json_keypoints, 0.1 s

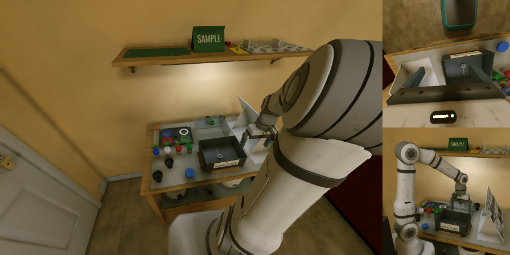R 381 -198 262, 0 0 -100, 0 100 0, 110. Base. Camera 6 142 750, 73 -7 -68, -10 -100 0
{"arm": {"points": [380.5, -198.3, 382.1, 380.6, -263.2, 262.1, 380.5, -133.2, 262.1]}, "base": [0.0, 0.0, 0.000]}

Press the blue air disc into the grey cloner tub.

{"arm": {"points": [381.9, -180.7, 384.9, 381.9, -229.2, 265.1, 381.8, -133.2, 264.7]}, "base": [0.8, 0.0, 0.000]}
